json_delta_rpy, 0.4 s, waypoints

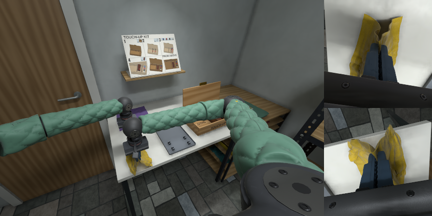R 556 -201 102, 0 -1 -100, 19 98 0, 2. L 753 -239 103, 0 0 -100, -19 -98 0, 2. Base. Head -35 32. Camera 138 -57 681, 69 -48 -54, -57 -82 0

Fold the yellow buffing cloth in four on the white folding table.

{"right": {"position": {"x": -7.5, "y": 31.0, "z": 26.3}, "rotation": {"roll": 0.5, "pitch": 0.0, "yaw": -0.4}, "grip": 0.01}, "left": {"position": {"x": -6.4, "y": 32.9, "z": 26.8}, "rotation": {"roll": 0.1, "pitch": -0.1, "yaw": -0.2}, "grip": 0.00}, "base": {"forward": 0.0, "left": -0.1, "turn_left": 0.0}, "head": {"pan": 0.1, "tilt": 0.0}}
